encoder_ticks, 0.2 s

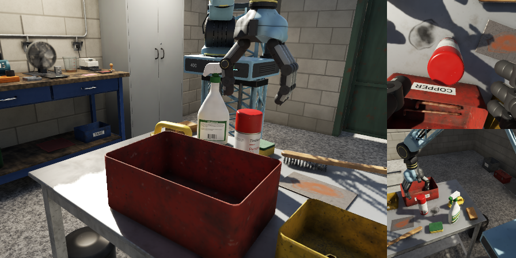R joints -34 34 8 93 -6 52 -55, 602 461 231, 1 0 -100, -17 99 0, 106, tips 0 -66 176, 30 64 178, 0 64 178, -30 64 178. Torso joints 635. Camera 1213 752 348, -75 -58 -31, -62 79 3
1657,2440,2144,3107,1978,2644,1425,106,0,-66,176,30,64,178,0,64,178,-30,64,178,635

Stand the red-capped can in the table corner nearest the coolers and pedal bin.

1658,2446,2144,3113,1977,2633,1424,95,0,-60,176,30,57,178,0,57,178,-30,57,178,635
